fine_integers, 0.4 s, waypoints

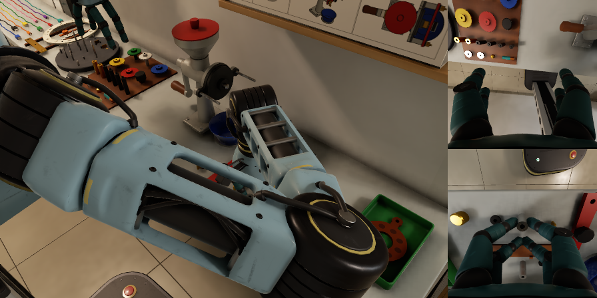R 361 -258 26, 0 0 -100, 10 99 0, 11, tips 19 -13 130, 19 14 131, -19 6 130, -19 -6 130. L 417 253 223, 0 0 -100, 0 -100 0, 112, tips 19 66 131, 19 -66 131, -19 -66 131, -19 66 131. Base. Camera -2 -539 595, 52 51 -69, 64 -76 -8
36111,-25788,2627,1606,31362,-1,1074,1882,-1343,13016,1857,1352,13058,-1857,571,13026,-1857,-588,12999,41711,25256,22278,31409,10,-40,11170,1858,6610,13104,1857,-6607,13105,-1857,-6607,13105,-1857,6613,13102,0,0,0

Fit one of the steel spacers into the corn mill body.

37277,-24542,6129,1599,31027,3983,0,1883,-796,12830,1857,310,12683,-1857,-358,12584,-1857,314,12550,41714,25247,22279,31408,10,-23,11170,1858,6610,13105,1857,-6607,13105,-1857,-6607,13105,-1857,6613,13102,3,12,-1
